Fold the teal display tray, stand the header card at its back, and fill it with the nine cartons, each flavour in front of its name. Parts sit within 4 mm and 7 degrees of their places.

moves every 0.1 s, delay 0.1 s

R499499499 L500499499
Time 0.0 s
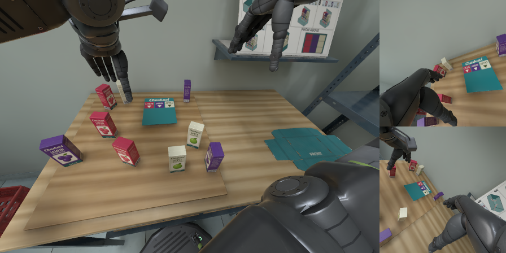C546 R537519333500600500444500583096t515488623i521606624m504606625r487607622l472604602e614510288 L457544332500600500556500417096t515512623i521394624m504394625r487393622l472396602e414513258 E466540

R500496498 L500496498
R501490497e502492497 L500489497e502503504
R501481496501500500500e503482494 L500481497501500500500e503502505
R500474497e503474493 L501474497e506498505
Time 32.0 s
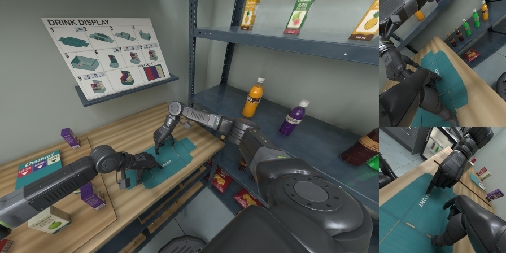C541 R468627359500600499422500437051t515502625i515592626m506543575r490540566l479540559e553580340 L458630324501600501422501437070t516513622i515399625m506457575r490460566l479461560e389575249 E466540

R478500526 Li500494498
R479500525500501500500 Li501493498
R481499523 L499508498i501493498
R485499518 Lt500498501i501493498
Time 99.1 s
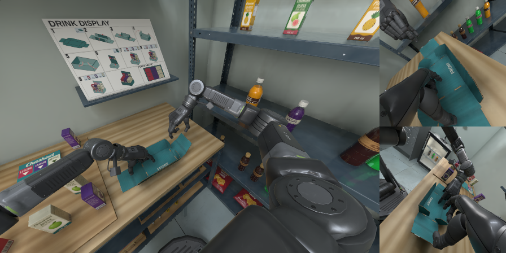C541 R489602361494600496421493439044t517510618i517589622m505548598r490540566l479539560e571569340 L448630334501600501421502439066t516510622i515402626m506457575r490460566l478460559e391575252 E466540

Rt500487500i505506500m501538508
Rt500495499i502502499m501517500
Ri501501500
hold
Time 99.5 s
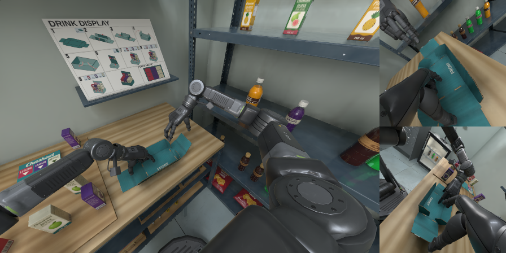C541 R489602361494600496421493439096t516488623i524606624m506604625r490540566l479539560e571569340 L448630334501600501421502439066t516510622i515402626m506457575r490460566l478460559e391575252 E466540

Rm500501500
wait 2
R499500499t499502501i500499500m500499500 L499508496
R496501497t499512502i500494501m500493500 L499497496
R494502494501500499500t500517501i500489501m500488500 L499484497e496487501
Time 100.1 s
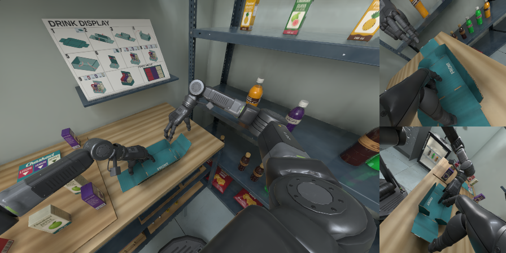C541 R489602361494600496421493439096t515488623i524605625m506606625r490540566l479539560e571569340 L448630334501600501421502439066t516510622i515402626m506457575r490460566l478460559e391575252 E466540

R492501492i500486500m500487500 L500464498499499501500t500500501i501505501e495477503
R492500491501500499500t500510500i500488500m500487500 L502452498499496501500t497502501i500492499e495472504
R493501492501500499500t500510500i500489500m500488500 L504461498497486502500t497503500i500488497e497473505
R493502492501500498500t500514500i500487500m500488500 L505479499494475504500t498503499i500488497e501476507
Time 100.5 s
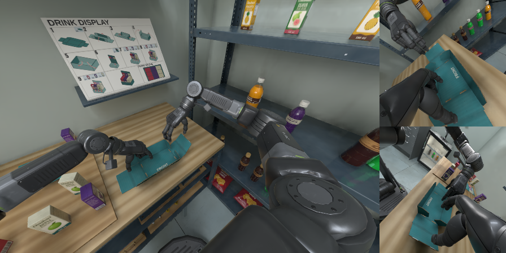C541 R486603359495600497421494439074t515504624i523592625m506594625r490540566l479539560e570570339 L448621333500600500422500438061t518509623i516408627m506457575r490460566l478460559e389567252 E466540

R492502493t500511500i500488500m500488500 L506490501492470504500e505479510
R492502493501500499500t500504500i500495500m500495500 L506492501492468504500e508480512
R492503493t500502500i500496500m500495500 L505495501492468504500e512483516
R492502492501500499500t500502500m500499500r500500499 L505495502493468505500
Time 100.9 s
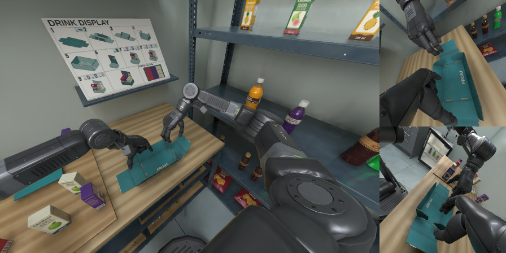C541 R483604356498600498421497439045t515517624i523577625m506578625r490540566l479539560e568570340 L450612333497599489453488413071t516512623i516396624m506457575r490460566l478460559e391558256 E466540

R492502492t501515497i499491498m500492498r500500497l500500498 L504497502495468503500
R493501493501500499500t500501500i500499500m500499500r500500499l500500499e497497501 L502497502498468502500
R493501493m500499500r500500501l500500501 L501499502501467501500
R491502492501501499500i501504501m500502501l500500501 L501499501502467501500
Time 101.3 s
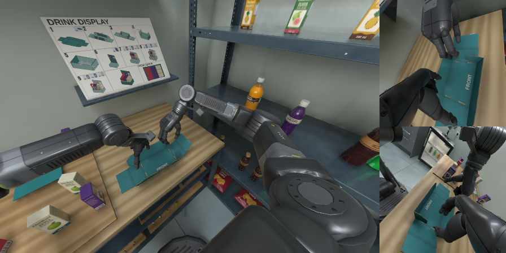C541 R480605353499600499421499439032t516526623i523571624m506573624r490540565l479539558e566570340 L451611334500598480497480402071t516512623i516396624m506457575r490460566l478460559e396553261 E466540

R487511489r500500501 L500500501503469501500
R483518486 L500500501503471501500
R483523485 L500500501502475501500e514498511
R485525487 L500500501501480501500
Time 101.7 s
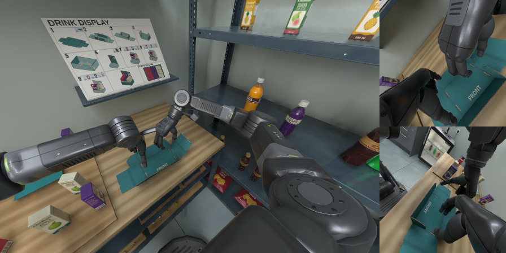C541 R475610350500600500420500440041t515519624i524575625m506575625r490540566l479539560e563572341 L452611335506599485540484410071t516512623i516396624m506457575r490460566l478460559e400553265 E466540

R490526491 L500499501501486501500
R495527495 L500500499501491500500
R499527498
R500525499 L500499499
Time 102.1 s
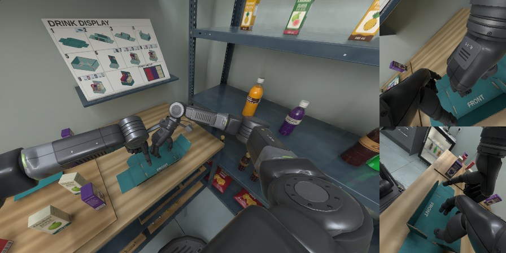C541 R470621346500600500420500440041t515519624i524575625m506575625r490540566l479539560e560578340 L452611336509599489559486421071t516512623i516396624m506457575r490460566l478460559e404553268 E466540

R500519499501500500500 L500499499500500500500
R500513498
R500506499
R500505499
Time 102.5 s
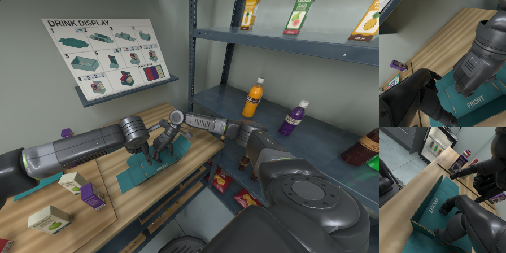C541 R470629346500600500420500440041t515519624i524574625m506575625r490540566l479539560e560581339 L452611336509599489560486421071t516512623i516396624m506457575r490460566l478460559e404553268 E466540

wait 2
Ri499501500
Rt499500500
hold
Ri500502501m500500501 L499500500
Ri500502501
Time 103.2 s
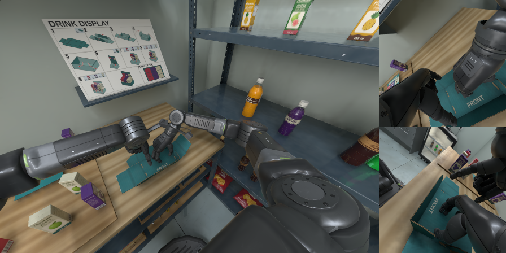C541 R470629347500600500420500439042t515518624i524574625m506575625r490540566l479539560e560581339 L452612336509599489560486421071t516512623i516396624m506457575r490460566l478460559e404553269 E466540

hold
Rt499501500
Rm500501500
hold
Ri500503500
hold
Lt500502499i500496498m500499502
Ri500503501m500501501 Lt500509497i501489495m499491519r500499509l501501504
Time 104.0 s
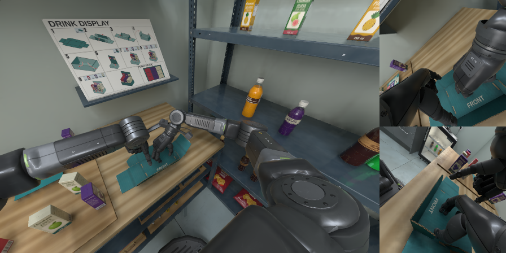C541 R470629347500600500420500440042t515518624i524575625m506575625r490540566l479539560e560581339 L452612337509599489560486421071t516512623i516396624m506457575r490460566l478460559e404553269 E466540

Lt499517491i503482490m498462538r498484535l500498523
Rt498501501 Lt498520487i505477485m498431535r495443547l496469544
Lt500515488i504481486m499422513r496421532l490428532
Rt498501500 Lt499507493i503490490m500446496r499425504l488420504
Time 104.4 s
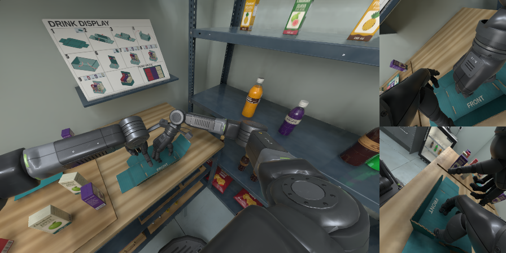C541 R470629347499600500420500440041t515519625i524575626m506575626r490540566l479539560e560581339 L452612337509599489560486421096t514531613i519377615m504408616r487430611l477449596e404553269 E466540

Ri500503500 Lt501503495m500477492r502458490l494447485
Lm500494497r502483491l501482487
Lt501499500i500503502m500501501r501499501
R499505498t498500500 L497503501498500498500t500496505i500506505m500504504r500504504
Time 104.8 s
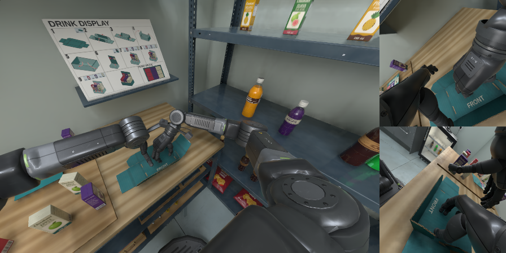C541 R470629347500600500420500440042t515519625i524575625m506575625r490540566l479539560e560581339 L452612337509599489560486421096t515536606i521371608m504371608r488371605l470380590e404553269 E466540

R498505497i500503500 L493509504495500496500l501500500
R497505497 L492516504t500497504i500504503m500504504r500504503
R498505497 L495521502498500498500t500498501m501500500
L499521497t500492504i500505503m500502501
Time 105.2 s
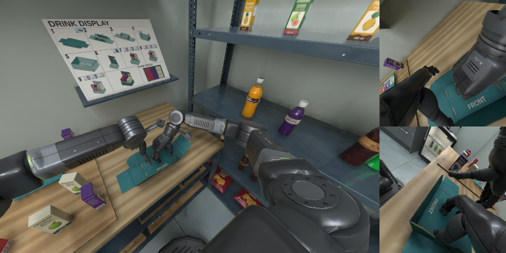C541 R470629346500600501420500440043t515517625i523575625m506574625r490540566l479539560e559581339 L450617338512598484560480422096t515532611i521377613m504375613r488376610l471380589e404555268 E466540

Rt498503499m501503500 L504516493t500498501i500500501m500501501
L507509489501500501500t500494503i500503501m500503501e500502500
Rm501504501 L509504487502500502500t500488506i500508503m500505502
Rt498504500m500503501 L508501488503500503500t500503498i500499499m500500501r500501501
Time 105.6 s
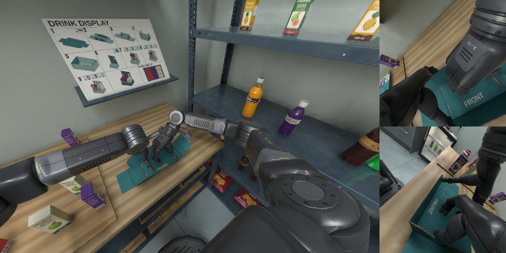C541 R470629346500600500420500440043t515517624i523575625m507575625r490540566l479539560e559581339 L452622335512598484560480422096t515526614i521379614m504377614r488376611l471380589e404559268 E466540

Rt500504500i500501501m500500501 L507503489504500503500t500505497r500499500
Rt501508499i500498500m499497499r500500498l500500498 L505505492506500504500i500493497
Rt501513498i500495499m499494499r500500497l501500497 L503506495508500506500r500499499
Rt501509499m499496499 L501506497508500506500t500501500
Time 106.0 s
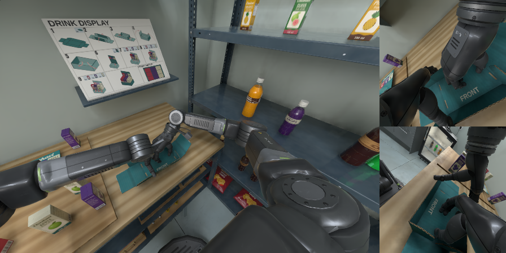C541 R469629346500600500420500440039t515520624i524574625m506573625r490540565l478539559e559581339 L454624332506599492561489421096t515529613i521376612m504377615r488376611l471380589e404559268 E466540

Rt500504500i500498500m500499500r500500497l501501497 L501504498507500505500t500502499m500501500r500501500
Rt500498501i500499501m500502501r500500497 L500503499504500503500t500497502i500504502m500502501r500506505l501505505
Rt500497501i500500501m500503501l500500498 Lt500493504m500503501r500507505
Rt500496501r500501498l500500499
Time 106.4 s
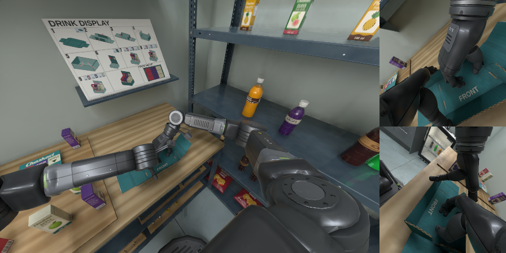C541 R469629346499600500420500440031t515526623i524573625m506571624r490540562l479540556e559581339 L455625332501600499561499421096t515533610i521376612m504377615r488377611l471381590e405560269 E466540

Ri500501500m500502500r500501500 Lr500502501l500502502
Rt500495500i500502500r500501501l500500501 Lt501494504
Rr500500502l500500502 Lt501494504i500501501
Rr500500502
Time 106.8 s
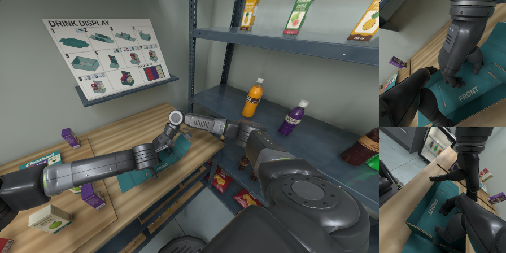C541 R469629346499600500420500440033t515525624i523572625m506573625r490541561l479540555e559581339 L455625332501600499561499420096t515531611i521377613m504380616r488381614l472385595e405560269 E466540

Rt500496501r500500502l500500502 Lt500495503i500503502m500501501l500501501
Rt500496501 Lt500495503i500504503m500502502l500502502
hold
Rr500499501 L498500500r500502501l500501500
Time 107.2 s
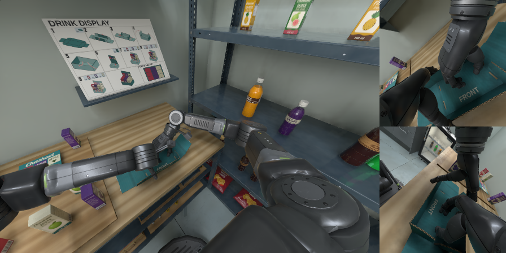C541 R469629346499600500420500440035t515524623i523573625m506574625r490541563l478540557e559581339 L455625332501600500561499421096t515527614i521378614m504381617r488381615l472386596e405560269 E466540

Rl501500501 L497499502t500495502i500505503m500503501
Rm500501501 L496498503t500495502m500503501
L495497503t500495502i501504502l499502501
L495496503t500496502m500502501l499502501
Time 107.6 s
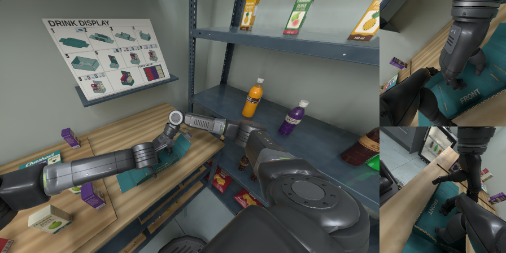C541 R469629346499600500420500440035t515524623i523573625m506574625r490540564l479540558e559581339 L454625333500600500561499421096t515523616i521382617m504384618r488383615l472390598e405560269 E466540

R501503499 L496495503i500504502m500501501
R502494499499500500500 L498496502t500498501
R502483499499500501500r500500501 Lt500498501i499504502m500502501l500499499
R501468499498500502500t500497501i500501501r500500502l500499501e504487504 Lt500496502i500504502m500503502r500501500
